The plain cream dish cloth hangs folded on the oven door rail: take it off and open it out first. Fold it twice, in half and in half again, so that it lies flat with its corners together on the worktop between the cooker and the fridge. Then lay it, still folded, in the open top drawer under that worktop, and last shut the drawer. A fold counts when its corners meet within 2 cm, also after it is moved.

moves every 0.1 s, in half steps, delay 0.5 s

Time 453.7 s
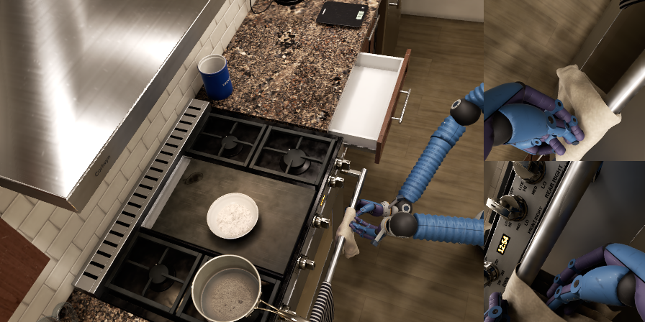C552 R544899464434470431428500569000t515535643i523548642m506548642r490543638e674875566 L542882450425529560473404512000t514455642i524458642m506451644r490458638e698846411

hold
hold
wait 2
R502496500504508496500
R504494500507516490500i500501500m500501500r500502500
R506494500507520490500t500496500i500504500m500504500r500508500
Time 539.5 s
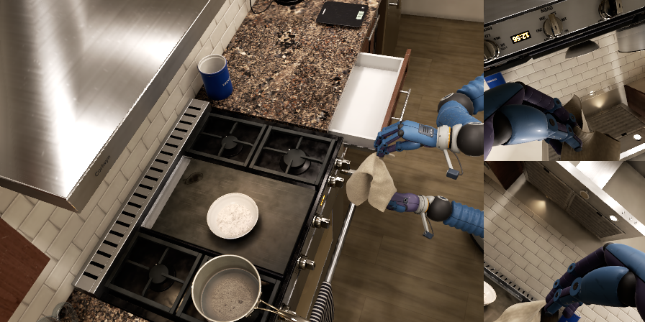C552 R556759438429569515436428528000t514532645i521540642m506545643r490539636e640814518 L563818434451417472583466455000t514463643i524453642m506452642r490458638e723868399

R511512521502500504500 L493480476469516478500e480346375
R509510522 L497478476471516477500e483342397
R509512520 L501480478473516477500e484344419
R509510520500502502500 L503478480473514477500e485348439
R509510518 L505476484471514477500
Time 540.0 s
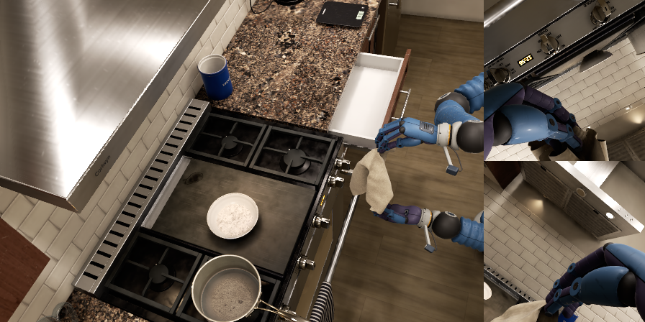C552 R558763445427567516438426527000t514532645i521540642m506545643r490539636e640819524 L556814428434425506566439456000t514464643i524453642m507452642r490459638e723854380

R509508518500500502500 L505472486471514477500
R509512518 L509470486473514475500
R509512518500500502500e499512520 L513466487473514473500
R509510516 L519462489471514473500
R509512516502500502500 L523458487471514473500e496384504
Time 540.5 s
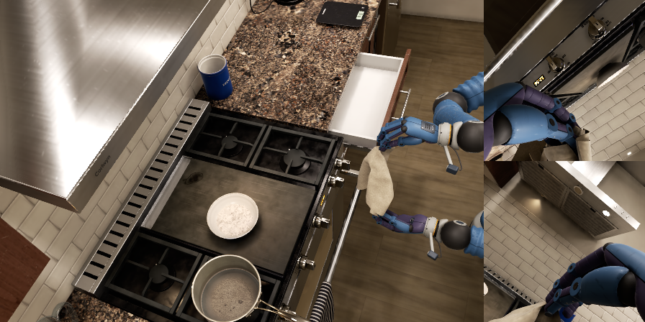C552 R561767449426565517440424526000t514532645i521540642m506545643r490539636e640824530 L555812423424445533546417467000t514464643i524453642m507452642r490459638e719811352

R511512515502500502500e502508508 L527456487473514473500e502394508
R511512515500500502500e505518514 L531454486473514473500
R511514517500500502500 L535454484471512473500
R509514518 L539452482473510473500
R507504512500500502500 L527464489481506483500
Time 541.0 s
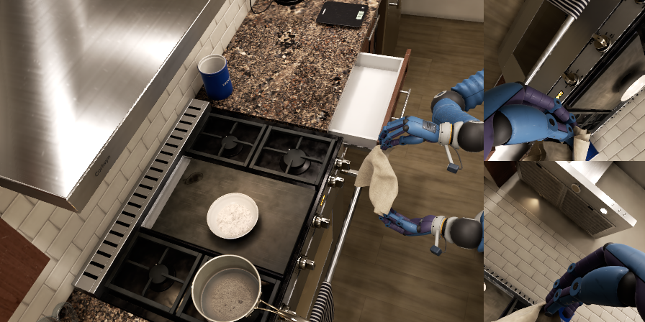C552 R563770453425563517441423526000t514532645i521540642m506545643r490539636e640828535 L558806419420474554522403486000t514463643i524453642m507452642r490459638e718772345

L512484497492504492500
L502498504498502498500
hold
R500496504
hold
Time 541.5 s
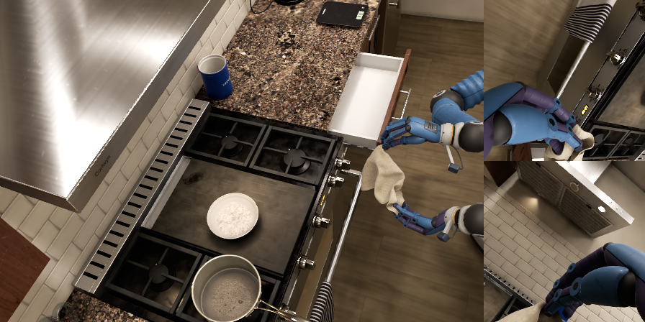C552 R565775456424562517443422525000t513532645i521540642m506545643r490539636e641832539 L568796414424507565499400509000t514463643i524453643m507452642r490459638e722743347

hold
hold
hold
hold
hold
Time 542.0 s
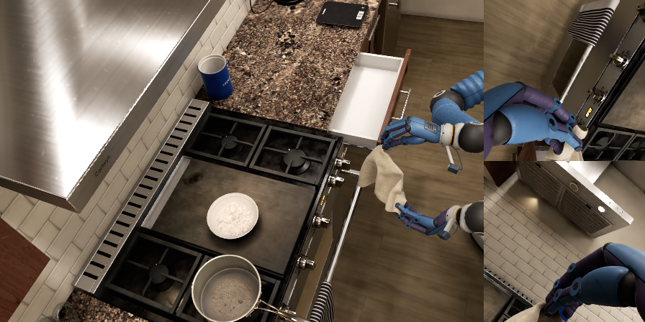C552 R565775457423562517443422525000t513532645i521540642m506545643r490539636e641833540 L568796414425509565497401511000t514463643i524453643m507452642r490459638e723741347

hold
hold
hold
hold
hold
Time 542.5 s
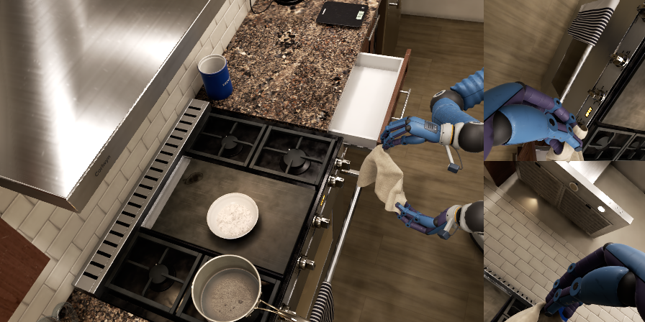C552 R565775457423562517443422525000t513532645i521540642m506545643r490539636e641833540 L568796414425509565497401511000t514463643i524453643m507452642r490459638e723741347

hold
hold
hold
hold
hold
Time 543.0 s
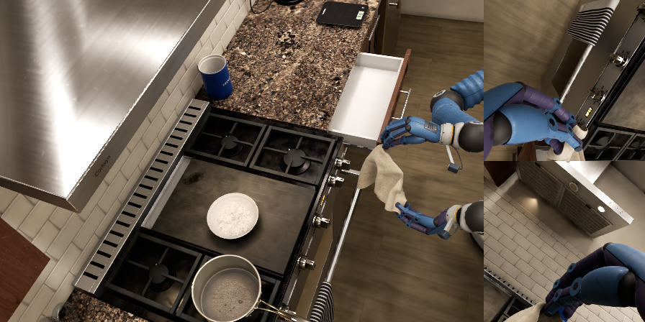C552 R565775457423562517443422525000t513532645i521540642m506545643r490539636e641833540 L568796414425509565497401511000t514463643i524453643m507452642r490459638e723741347

hold
hold
hold
hold
hold
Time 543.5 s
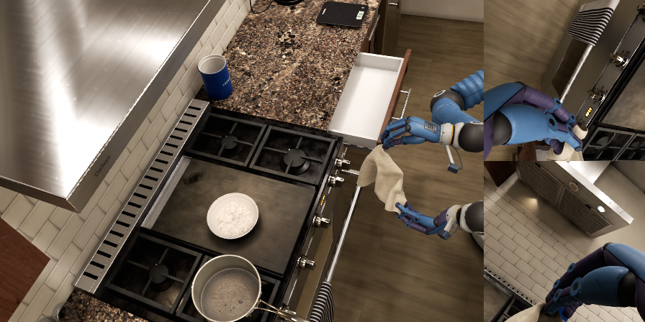C552 R565775457423562517443422525000t513532645i521540642m506545643r490539636e641833540 L568796414425509565497401511000t514463643i524453643m507452642r490459638e723741347

hold
hold
hold
hold
hold
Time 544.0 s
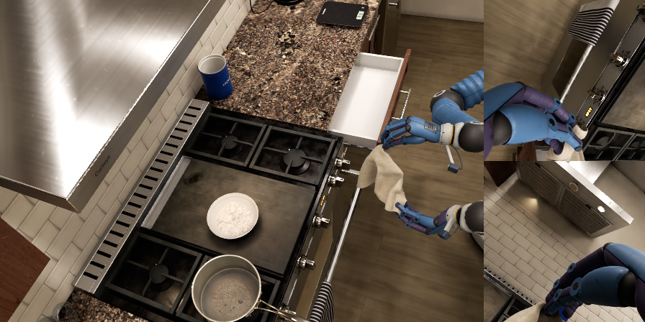C552 R565775457423562517443422525000t513532645i521540642m506545643r490539636e641833540 L568796414425509565497401511000t514463643i524453643m507452642r490459638e723741347

hold
L500492504
Rt503522497i499491494m499493496r499502500 L500486504
Rt502510499i501503498m500501498r499509501 L502484504
R504494508500500502500t501503499i501509500m500504499r499510501 L502482504
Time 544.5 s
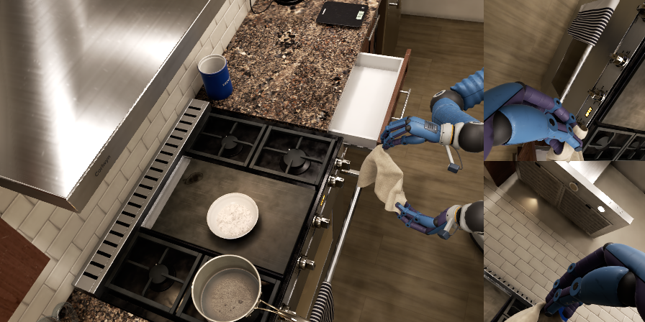C552 R565775457423562517443422525000t513532645i521540642m506545643r490539636e641833540 L568796414425509565497401511000t514463643i524453643m507452642r490459638e723741347

R512484533498496506500t501496500i501512501m500508500r500513501e507518524 L498472504
R521472563497490510500t501498500i500505501m500503500r500505501e518544537 L494460506
R526464579497488512500t500495500i500505501m500505500r500505501e517544553 L494452508
R526468579497488512500t500498500m500502500r500502500 L496454508
R526476571495488514500t500495500i500506500m500505500r500505500 L494450508
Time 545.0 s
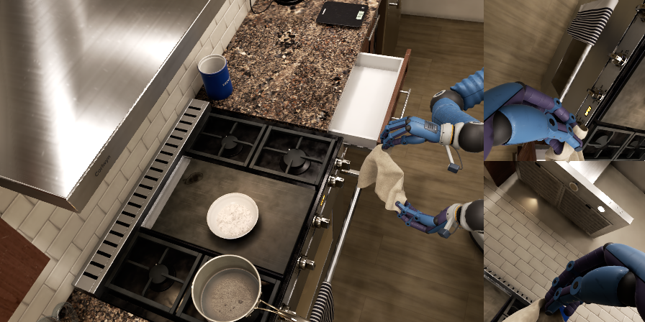C552 R565775457423562517443422525000t514534644i523543641m506547642r489544636e641833540 L568794414425509565497401511000t514463643i524453643m507452642r490459638e723740347

R527494563493488514500t500492500i500507500m500507500r500507500 L494450508e485484517
R527512551489490517500t500489500i500510500m500509500r500510500 L495446510498500498500e487476521
R526522543483490519500t500488500i500510500m500510500r500511500 L497440512498500496500
R528534537483488521500r500507500 L497440512498500494500
R530538533483488521500 L497438512498500494500
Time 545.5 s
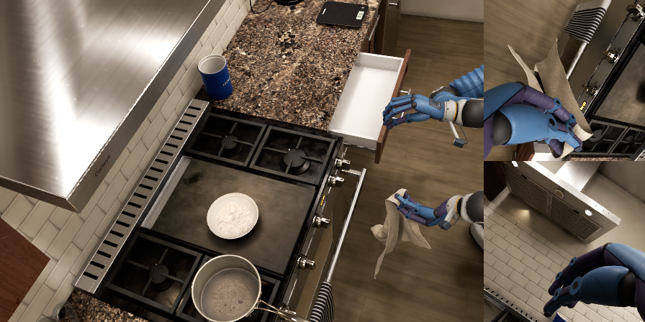C552 R570767473416554508449417522009t515530644i523554642m506554642r489554637e644840552 L566784415425509565497401511000t514463643i524453643m507452642r490458638e723736349

R530540533483488521500 L497438514498500496500
R528540533481488521500 L497438512498500496500t502480497
R528542531481488521500 L499440514498500496500e485474527
R528542531483488521500 L497438512498500496500e485472529
R528542531483488521500 L499438512498500496500
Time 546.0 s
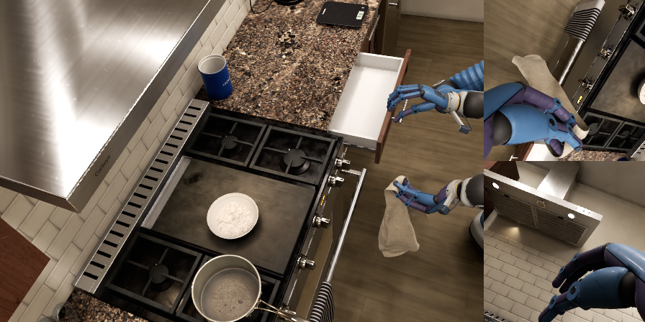C552 R577773484408539493460413528035t515517644i523567642m506567642r489568638e652852572 L565770417425513565494401513000t514463643i524453643m507452642r490458638e722729353

R526538529483490519500 L499444510498500496500
R517522515491494510500 L500462508
R506506504 L500484502
hold
hold
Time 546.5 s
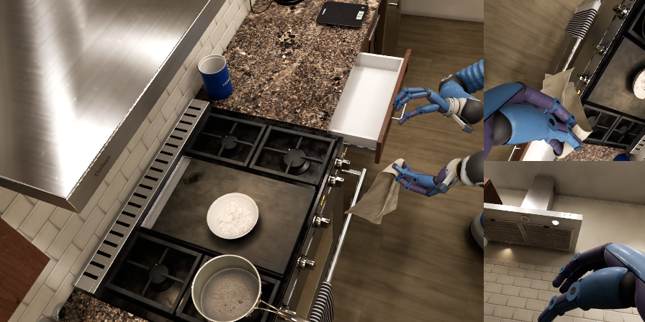C552 R583782491405521478472412538036t515516644i523567642m506567642r489568638e667865590 L564755421426517565491402515000t514463643i524453643m507452642r490458638e720721358

hold
hold
R504494500 L506496500
hold
R504496498
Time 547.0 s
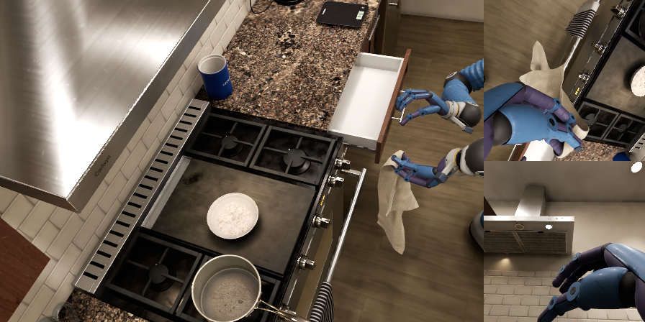C552 R586788494405511472478413543036t515516644i523567642m506567642r489568638e675869598 L563748422426519565489402516000t514463643i524453643m507452642r490458638e719718361

L504496500
R504496500
hold
hold
hold
